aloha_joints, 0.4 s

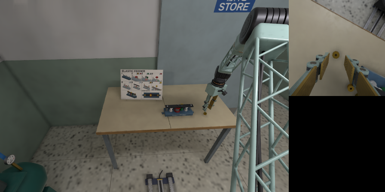R joints 26 58 84 0 39 -46, 837 -388 888, -1 1 -100, -34 94 1, 48. Torso joints 229. Camera 66 205 1670, 77 -5 -63, -6 -100 0
[0.450, 1.004, 1.469, 0.003, 0.680, -0.794, 0.27, 0.229]

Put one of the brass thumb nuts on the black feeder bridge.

[0.450, 1.015, 1.483, 0.001, 0.639, -0.793, 0.27, 0.230]
